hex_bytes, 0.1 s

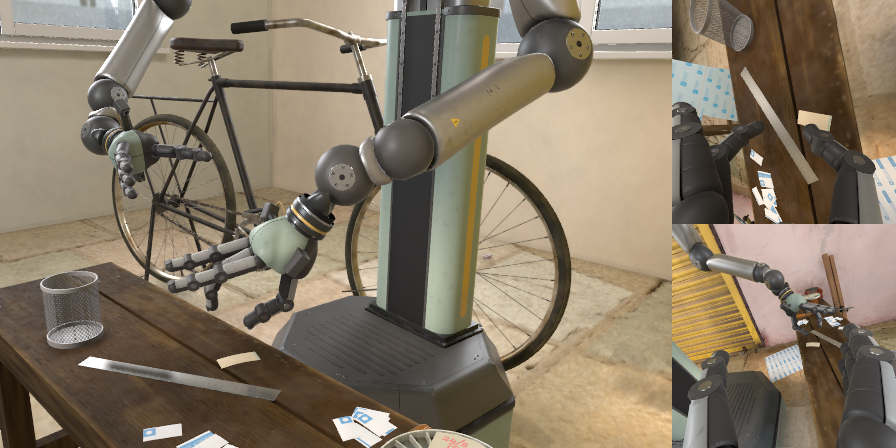R -284 168 951, 73 14 -67, -68 17 -71, 126, tips 0 -75 145, 23 74 147, 0 74 147, -23 74 147. L -129 312 695, -62 79 -1, 72 57 40, 44, tips 0 32 145, 23 -98 133, 0 -30 146, -23 -98 133. Camera 392, 1 27 96, 100 -2 0

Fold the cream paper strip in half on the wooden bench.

7FE8007FC8008008000008008008008008008008008008008008008008127F98277F87E880CA5580080080080080380E80080080080080380E
